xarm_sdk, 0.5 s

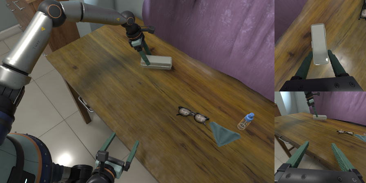R 415 172 838, 28 88 -38, 95 -30 1, 80. L 494 600 827, 41 -3 -91, -8 -100 0, 53. Camera 488 -105 1508, -5 59 -80, 100 5 -2
right.set_servo_cartesian([415.5, 172.1, 838.2, 179.2, -67.9, 73.1])
right.set_gripper_position(850)
left.set_servo_cartesian([493.9, 600.3, 827.0, -179.9, -24.3, -4.8])
left.set_gripper_position(558)

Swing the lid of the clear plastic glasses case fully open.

right.set_servo_cartesian([415.4, 172.0, 838.3, 179.1, -67.9, 73.2])
left.set_servo_cartesian([491.2, 561.4, 827.4, -179.9, -24.2, -21.0])
left.set_gripper_position(452)
